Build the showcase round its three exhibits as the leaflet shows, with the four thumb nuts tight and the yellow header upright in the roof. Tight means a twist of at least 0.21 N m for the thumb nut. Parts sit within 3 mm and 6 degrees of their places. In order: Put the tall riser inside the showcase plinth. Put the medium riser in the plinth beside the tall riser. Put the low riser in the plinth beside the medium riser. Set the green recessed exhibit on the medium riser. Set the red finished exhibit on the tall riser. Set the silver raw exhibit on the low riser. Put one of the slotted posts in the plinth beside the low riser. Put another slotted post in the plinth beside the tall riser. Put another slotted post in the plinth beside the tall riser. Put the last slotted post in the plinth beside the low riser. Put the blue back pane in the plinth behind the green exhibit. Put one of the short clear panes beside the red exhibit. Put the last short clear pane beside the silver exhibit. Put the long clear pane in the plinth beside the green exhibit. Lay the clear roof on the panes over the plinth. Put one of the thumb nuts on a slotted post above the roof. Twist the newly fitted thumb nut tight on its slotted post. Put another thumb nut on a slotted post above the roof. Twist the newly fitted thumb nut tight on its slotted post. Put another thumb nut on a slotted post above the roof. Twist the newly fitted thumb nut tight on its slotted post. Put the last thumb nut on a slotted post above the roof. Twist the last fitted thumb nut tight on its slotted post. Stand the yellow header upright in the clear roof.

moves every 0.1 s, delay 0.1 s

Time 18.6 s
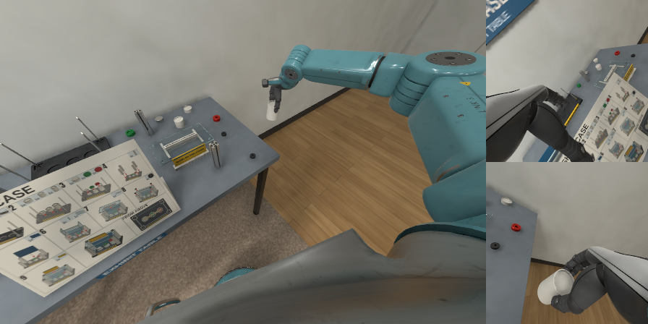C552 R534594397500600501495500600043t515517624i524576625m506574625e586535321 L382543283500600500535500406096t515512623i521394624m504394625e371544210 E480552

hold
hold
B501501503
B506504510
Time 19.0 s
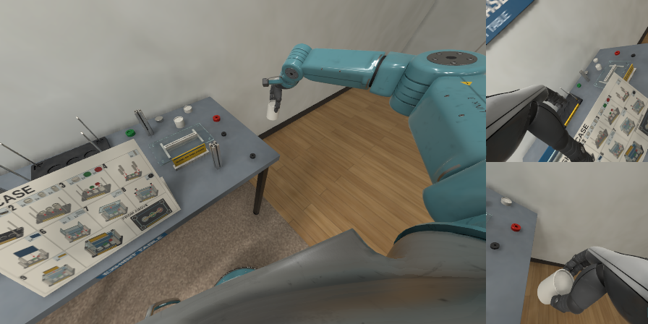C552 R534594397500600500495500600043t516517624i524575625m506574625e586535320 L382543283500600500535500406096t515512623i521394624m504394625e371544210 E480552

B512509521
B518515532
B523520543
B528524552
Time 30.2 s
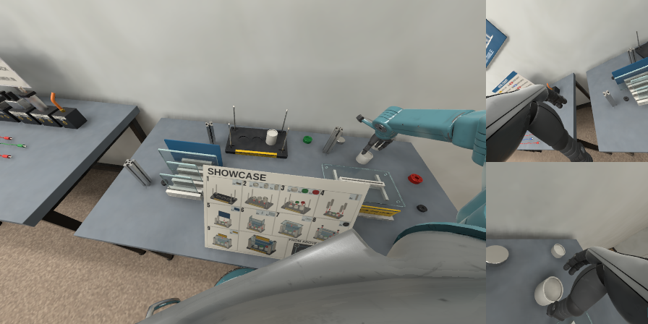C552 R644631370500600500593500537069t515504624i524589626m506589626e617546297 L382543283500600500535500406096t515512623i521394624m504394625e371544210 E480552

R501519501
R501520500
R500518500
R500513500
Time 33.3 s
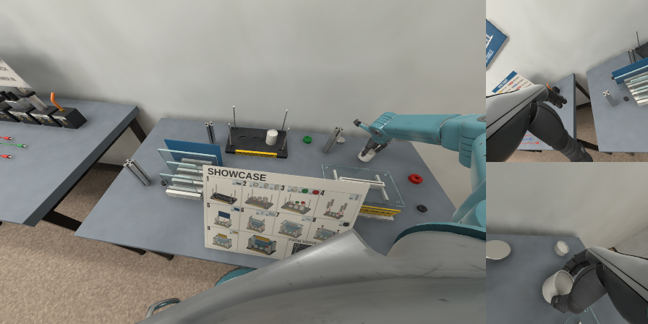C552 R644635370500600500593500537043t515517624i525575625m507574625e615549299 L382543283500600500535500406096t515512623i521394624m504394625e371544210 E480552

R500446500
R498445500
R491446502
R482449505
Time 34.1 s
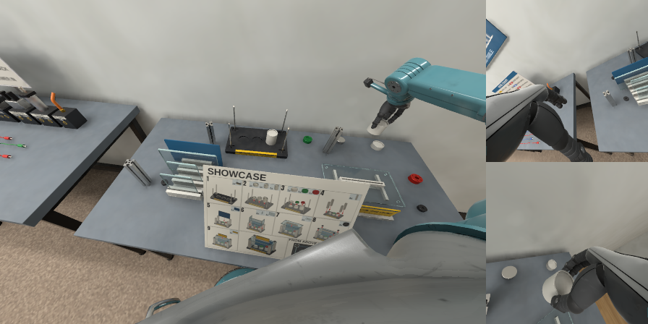C552 R628597374500600500590500544043t515517624i525575625m507574625e622537292 L382543283500600500535500406096t515512623i521394624m504394625e371544210 E480552

R455501511499483500500
R448504512500485501500
R444505513500486501500
R444505513500486500500
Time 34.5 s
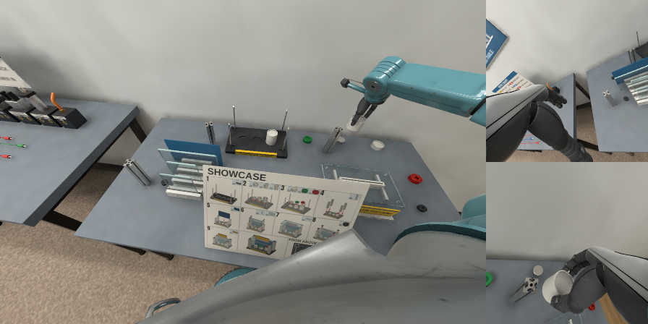C552 R610598378500600500579500561043t515517624i525575625m507574625e620537295 L382543283500600500535500406096t515512623i521394624m504394625e371544210 E480552

R445504514500487500500
R445504513500487500500e479497523
R445504513500487500500
R445504513500486501500
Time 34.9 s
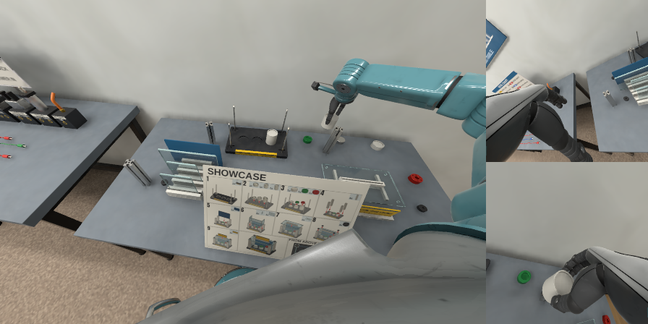C552 R587599384501600500565500576043t515517624i525575625m507574625e612537304 L382543283500600500535500406096t515512623i521394624m504394625e371544210 E480552

R445505513500486501500
R445504513500487500500
R444504513500487500500
R444504513500486500500e469500518
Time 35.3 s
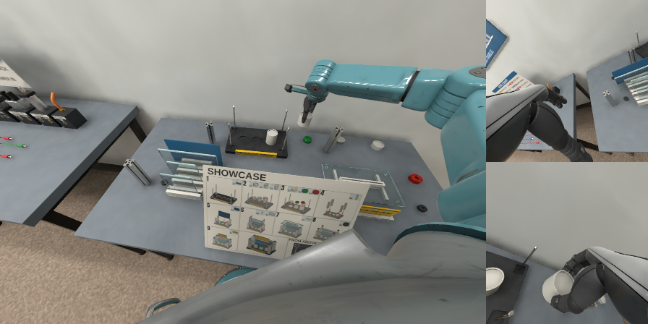C552 R564601389501600500549500587043t515517624i525575625m507574625e601538313 L382543283500600500535500406096t515512623i521394624m504394625e371544210 E480552

R446504513500486500500e467500517
R449504512501486501500e468502515
R457504510501484501500
R466506508500482500500
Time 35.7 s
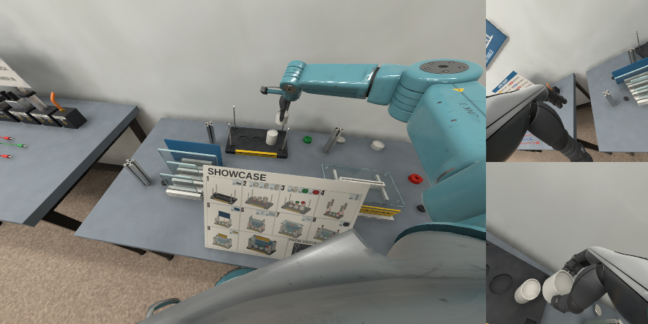C552 R541603394500600500530500595043t515517624i525575625m507574625e587539320 L382543283500600500535500406096t515512623i521394624m504394625e371544210 E480552

R467512508500487500500
R463520509500493501500
R464533508t503527493m499487496
R471543506
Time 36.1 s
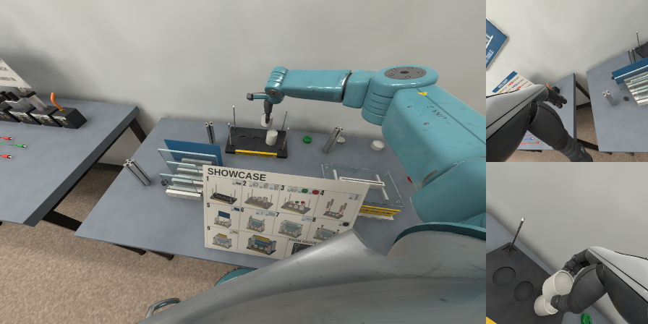C552 R526610398500600499514501599043t515517624i525575625m507574625e576542323 L382543283500600500535500406096t515512623i521394624m504394625e371544210 E480552

R483548504501500500500e469525500
R492547502e476524498
R498539501
R500529500
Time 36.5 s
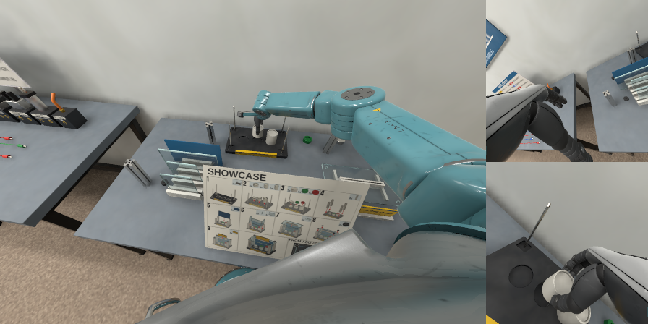C552 R520629399500600499514501599043t516517624i525575626m506575625e563553324 L382543283500600500535500406096t515512623i521394624m504394625e371544210 E480552

R501515500
hold
hold
hold
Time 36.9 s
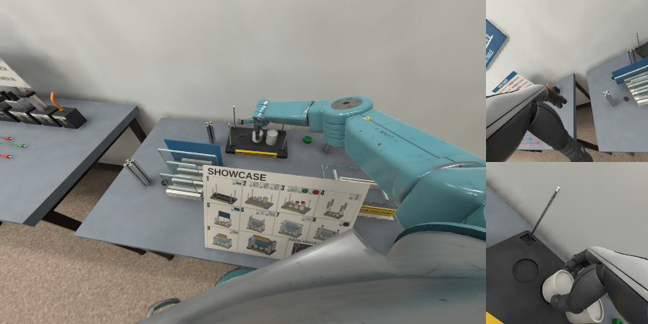C552 R520635399500600500514500599043t516517624i525575626m506575625e560558323 L382543283500600500534500406096t515512623i521394624m504394625e371544210 E480552

hold
R500501500
R500503500
R500505500
R500505500
R500505500
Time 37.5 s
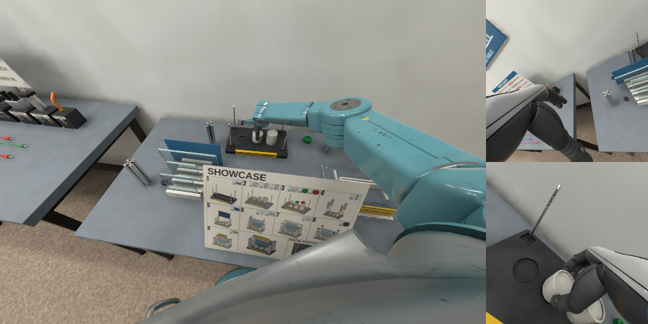C552 R520636399500600500514500599043t516517624i525575626m506575625e559558323 L382543283500600500535500406096t515512623i521394624m504394625e371544210 E480552

R500506500
hold
hold
R500500500
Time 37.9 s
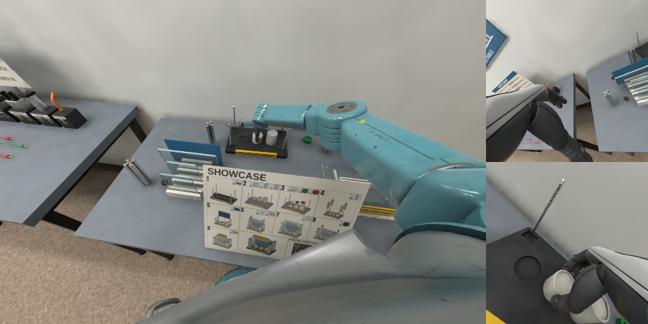C552 R520638399500600500514500599043t516517624i525575626m506575625e558560322 L382543283500600500535500406096t515512623i521394624m504394625e371544210 E480552

Rt501526494i498486497
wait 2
Rt500514498i499493499m500493499
Rt501500500i501500500m500499500
Rt500499500i500501500m500501500
Rt500499500i500502500m500502500
Rt500499500i500502500m500502500
Rt500498500i500503500m500503500
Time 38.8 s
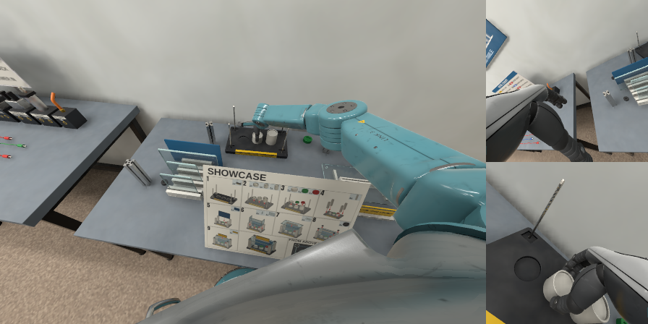C552 R520638399500600500514500599048t516514624i525578626m506577626e558560322 L382543283500600500535500406096t515512623i521394624m504394625e371544210 E480552

Rt500493500i500508500m500508500
Rt499490500i499511500m500511500
Rt499492500
Ri499504500
Rt500499500
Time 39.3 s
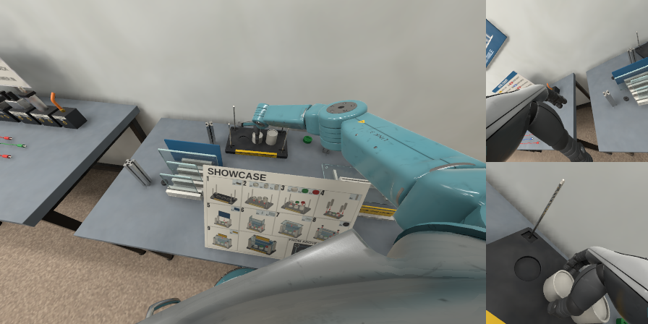C552 R520638399500600500514500599067t515506625i524588626m506587626e558560322 L382543283500600500535500406096t515512623i521394624m504394625e371544210 E480552

hold
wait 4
R500493500
R500482500
R501468497
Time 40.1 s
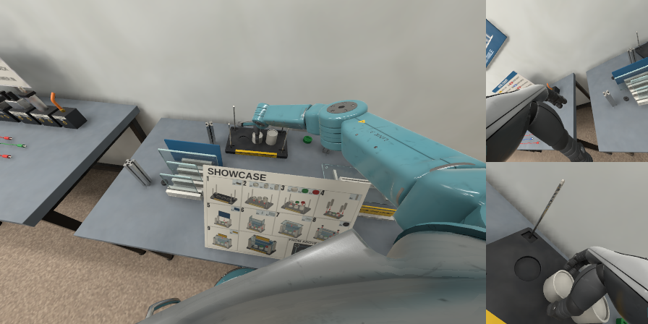C552 R520636399500600500514500599069t515505624i524589626m506588626e560558323 L382543283500600500535500406096t515512623i521394624m504394625e371544210 E480552

R502458490e527471505
R505453483e532468503
R507456477e534471499
R506463476
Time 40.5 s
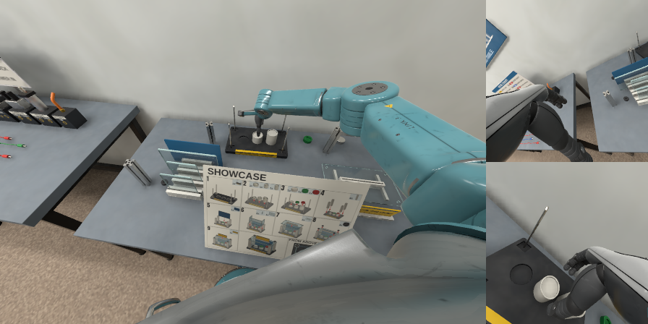C552 R521621395500600500514500599069t515505625i524589626m506588626e569549324 L382543283500600500534500406096t515512623i521394624m504394625e371544210 E480552

R505471480
R503481487
hold
hold
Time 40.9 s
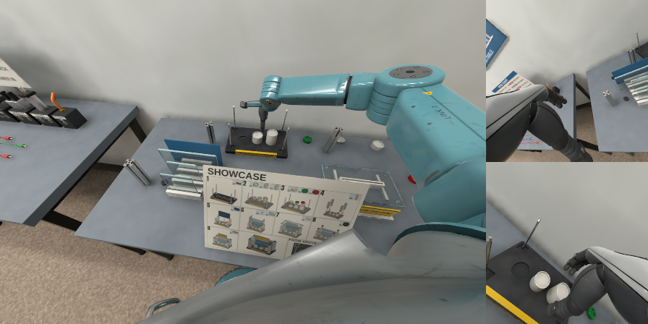C552 R523609387500600500514500599069t515505625i524589626m506588626e579542323 L382543283500600500535500406096t515512623i521394624m504394625e371544210 E480552

R500500500
hold
B499499500
B496495501
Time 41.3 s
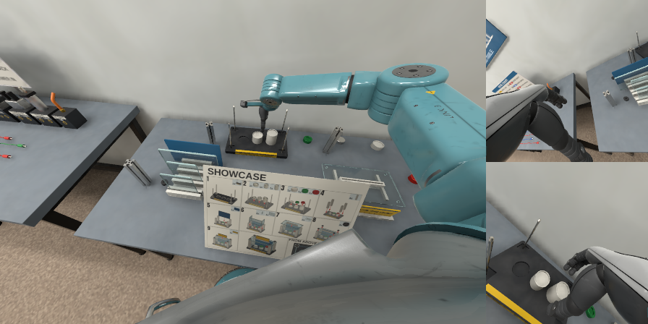C552 R523608387500600500514500599069t515505625i524589626m506588626e579541323 L382543283500600500535500406096t515512623i521394624m504394625e371544210 E480552

B491488504
B486479508
B480470512
B474463515
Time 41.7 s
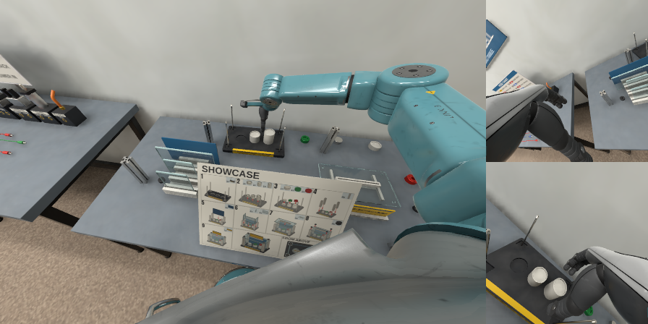C552 R523608387500600500514500599069t515505625i524589626m506588626e578541323 L382544283501600500534500406096t515512623i521394624m504394625e369544211 E480552

B470457517
B467452518
B465448519
B463445520
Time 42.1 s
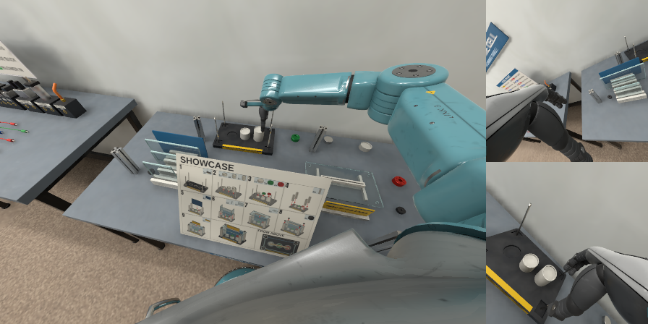C552 R523608387500600500514500599069t515505625i524589626m506588626e577541323 L382544283500600500534500406096t515512623i521394624m504394625e367544212 E480552

B463444521
B463445521
B464448520
B467452519
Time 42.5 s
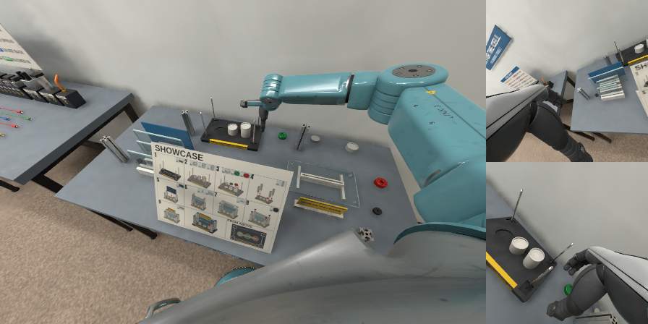C552 R523608387500600500514500599069t515505625i524589626m506588626e576541323 L382543283500600500535500406096t515512623i521394624m504394625e367544212 E480552

B470457517
B474462515
B479469512
B485477509
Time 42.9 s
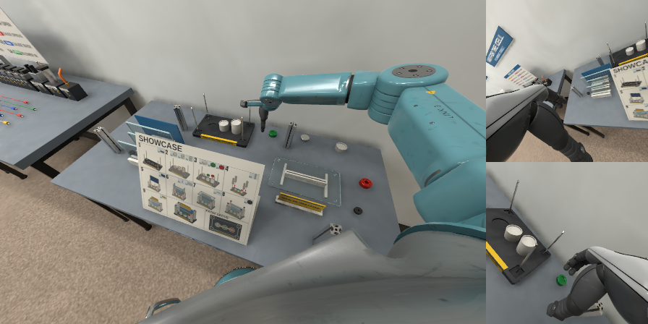C552 R523608387500600500514500599069t515505625i524589626m506588626e577541323 L382543283500600500535500406096t515512623i521394624m504394625e368544211 E480552

B491486505
hold
hold
hold
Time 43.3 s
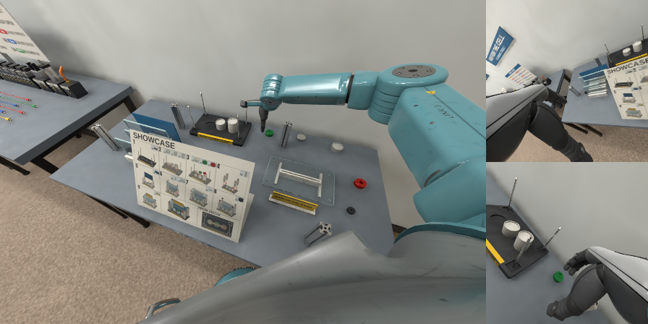C552 R523608387500600500514500599069t515505625i524589626m506588626e579541323 L382543283500600500535500406096t515512623i521394624m504394625e370544210 E480552

hold
hold
hold
hold
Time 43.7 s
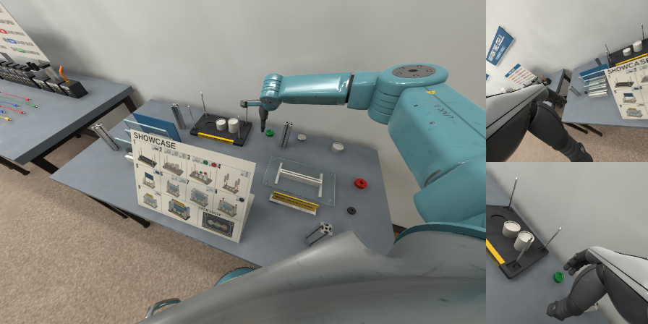C552 R523608387500600500514500599069t515505625i524589626m506588626e579541323 L382543283500600500535500406096t515512623i521394624m504394625e370544210 E480552

R500488500
R504476500
R517475500500502500500
R531483500500504500500
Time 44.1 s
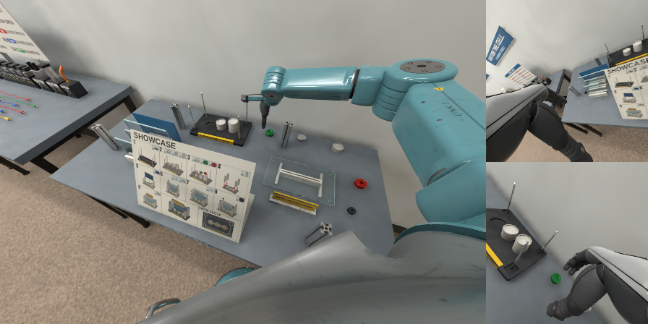C552 R524602387500600500515500599069t515505625i524589626m506588626e580539323 L382543283500600500534500406096t515512623i521394624m504394625e371544210 E480552

R544498500500505500500
R552512501500505500500e533501485
R555519501500506500500
R554519500500506500500
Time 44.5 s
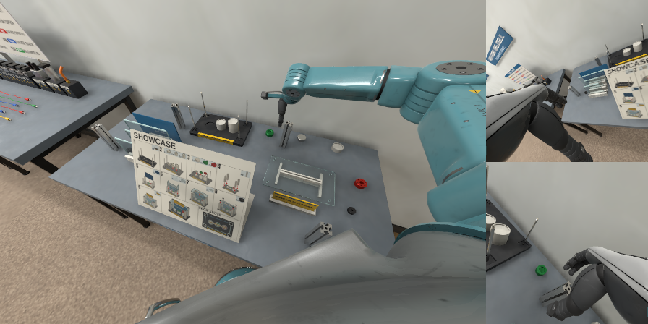C552 R543603387500600500522500598069t515505625i524589626m506588626e592538318 L382543283500600500534500406096t515512623i521394624m504394625e371544210 E480552

R555519500499506500500
R555519501500506500500
R555519501500506500500
R554519500500506500500e519502484
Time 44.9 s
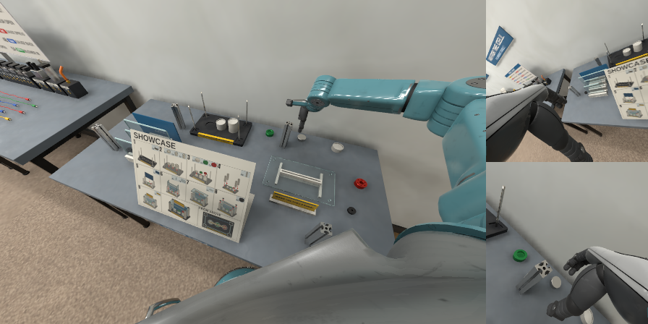C552 R566611388500600500530500595069t515505625i524589626m506588626e604541311 L382543283500600500534500406096t515512623i521394624m504394625e371544210 E480552

R554518500500507500500
R554518500500506500500
R555519500500506499500
R555519501500506499500
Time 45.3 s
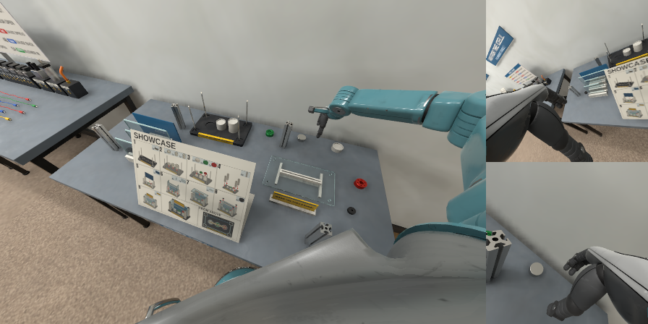C552 R592620388500600500540500592069t515505625i524589626m506588626e612544304 L382544283500600500534500406096t515512623i521394624m504394625e371544210 E480552

R554519501500506500500
R552519500501506500500
R546520500501506500500
R536522500500505500500e495509503
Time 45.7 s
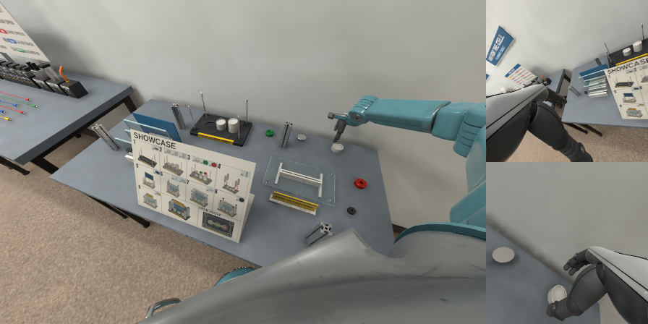C552 R611627388500600500547500588069t515505625i524589626m506588626e613546302 L382544283500600500535500406096t515512623i521394624m504394625e371544210 E480552

R522524500e491509507
R510523500
R504515500
hold
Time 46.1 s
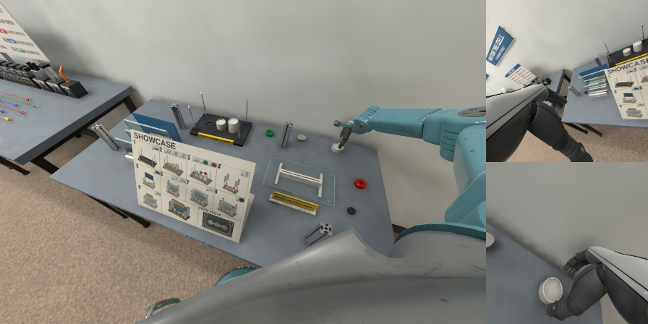C552 R620636388499600500549501587069t515505625i524589626m506588626e610550304 L382544283500600500534500406096t515512623i521394624m504394625e371544210 E480552

hold
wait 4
R499500500
R499501501
R499501501
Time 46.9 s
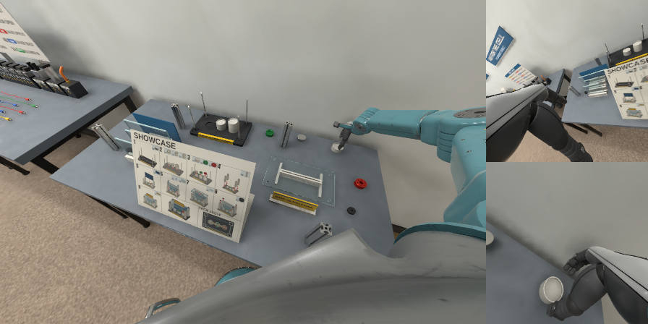C552 R620637388500600500549500587069t515505625i524589626m506588626e609551305 L382544283500600500535500406096t515512623i521394624m504394625e371544210 E480552

hold
hold
R501510500
R502520500
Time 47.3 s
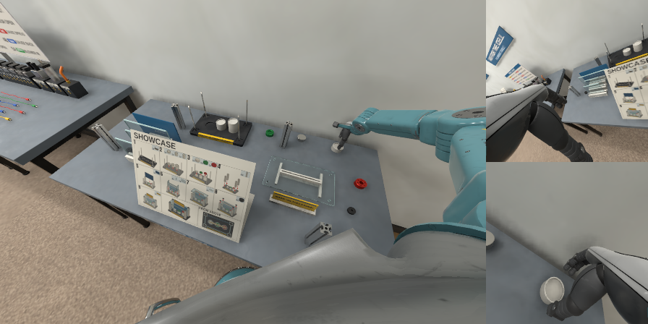C552 R619637388500600500549500587069t515505625i524589626m506588626e609551305 L382544283500600500535500406096t515512623i521394624m504394625e371544210 E480552

R501524500
R500519500
R500511500
hold
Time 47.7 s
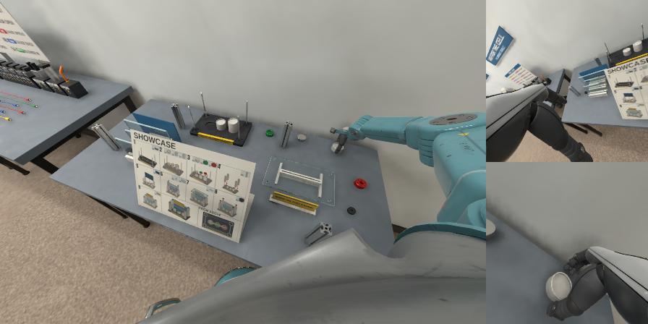C552 R620646388500600500549500587069t515505625i524589626m506588626e605557307 L382544283500600500535500406096t515512623i521394624m504394625e371544210 E480552

hold
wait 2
Rt500505500i500496500m500495500
hold
Ri500496500m500495500
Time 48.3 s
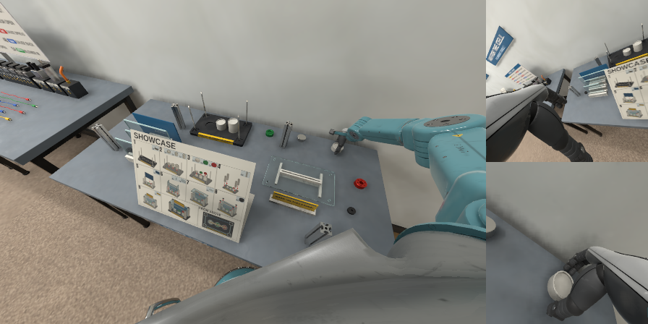C552 R620646388500600500549500587067t515505625i524588626m506588626e604557307 L382544283500600500535500406096t515512623i521394624m504394625e371544210 E480552

Rt500504500i500496500m500495500
Rt500504500i500496500m500495500
Rt500504500i500496500m500495500
Rt500504500i500495500m500494500
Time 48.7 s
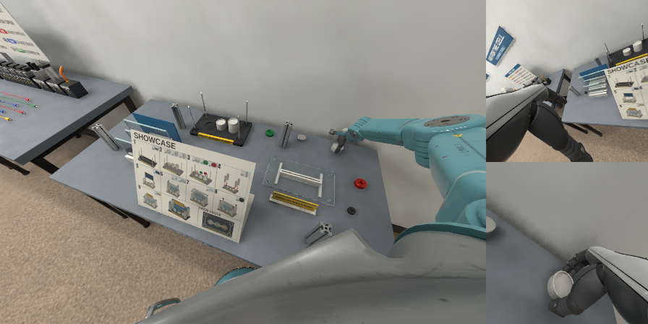C552 R620646388500600500549500587055t515511625i524583626m506581626e604557307 L382544283500600500535500406096t515512623i521394624m504394625e371544210 E480552

Rt500504500i500495500m500494500
Rt500504500i500495500m500494500
Rt500499500i500494500m500499500
Ri500494500
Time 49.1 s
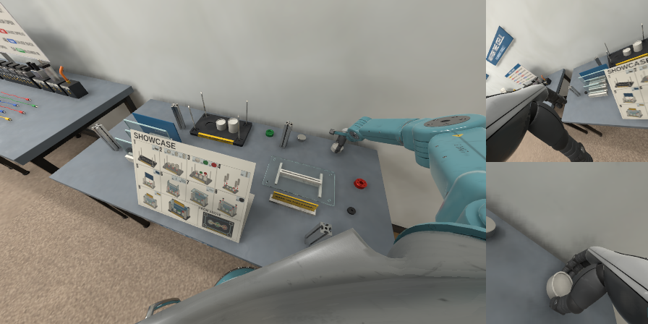C552 R620646388500600500549500587047t516514625i524577626m506575626e604557307 L382544283500600500535500406096t515512623i521394624m504394625e371544210 E480552

Rt500505500i500498500m500496499
Rt501517498i500495499m500492498
Rt502527495i499491498m500488496
Rt502528494i499488497m500487496
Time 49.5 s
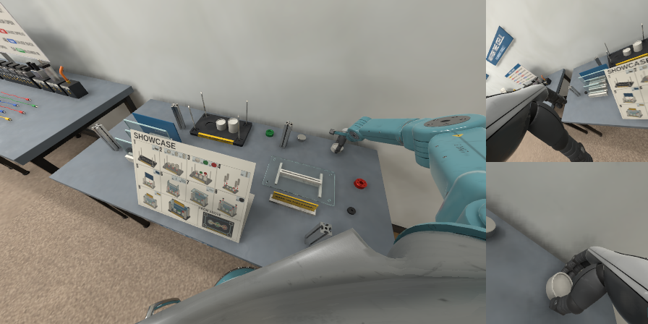C552 R620646388500600500549500587045t516514625i524574626m506574626e604557307 L382544283500600500535500406096t515512623i521394624m504394625e371544210 E480552

Rt501528493i498486497m500485495
hold
hold
R499489500
R497477500
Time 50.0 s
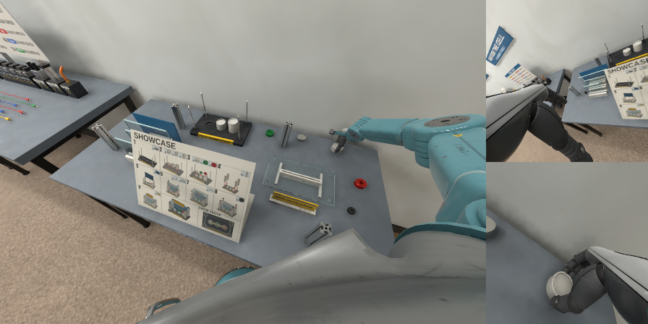C552 R620646388500600500549500587043t516516624i524574626m506573625e604557307 L382544283500600500535500406096t515512623i521394624m504394625e371544210 E480552

R490468502500499500500
R480465503500497500500
R469465504500494500500
R462468504500492500500e506482498
